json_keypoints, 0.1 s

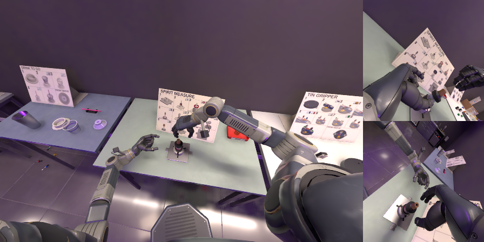R 453 -73 200, 4 -1 -100, 27 96 0, 48, tips 15 15 125, 24 78 126, 6 78 125, -10 41 60, -22 40 53. L 481 77 119, -13 -99 0, -99 13 0, 40, tips 15 -9 125, 15 -84 125, 6 -43 74, -10 -40 66, -21 -39 59. Base. Head -9 50. Camera 111 -11 730, 64 -10 -77, -15 -99 0
{"right": {"points": [448.1, -71.8, 320.3, 444.3, -105.9, 200.3, 462.5, -40.0, 200.5], "thumb": [14.8, 14.7, 124.7], "index": [23.7, 78.1, 125.6], "middle": [6.3, 78.0, 125.3], "ring": [-9.7, 41.2, 59.6], "little": [-21.9, 40.5, 53.4]}, "left": {"points": [496.7, 196.3, 118.8, 451.7, 81.0, 118.9, 511.1, 73.4, 119.0], "thumb": [15.3, -9.1, 124.6], "index": [15.3, -84.4, 125.5], "middle": [6.1, -43.5, 74.4], "ring": [-9.8, -40.4, 65.6], "little": [-21.0, -39.4, 59.4]}, "base": [0.0, 0.0, 0.000], "head": [-0.151, 0.868]}

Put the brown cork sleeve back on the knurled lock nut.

{"right": {"points": [428.3, -115.5, 333.9, 422.4, -155.0, 214.0, 443.6, -78.4, 214.0], "thumb": [14.8, 9.2, 124.5], "index": [23.6, 83.4, 125.8], "middle": [6.3, 83.4, 125.1], "ring": [-9.8, 40.9, 63.9], "little": [-20.9, 39.3, 56.5]}, "left": {"points": [496.2, 194.8, 119.1, 451.3, 79.6, 119.1, 510.3, 72.0, 119.2], "thumb": [15.5, -9.2, 124.0], "index": [15.3, -84.6, 125.5], "middle": [6.1, -43.5, 74.5], "ring": [-9.9, -40.6, 65.3], "little": [-21.6, -39.4, 59.5]}, "base": [-0.1, 0.0, 0.000], "head": [-0.153, 0.868]}
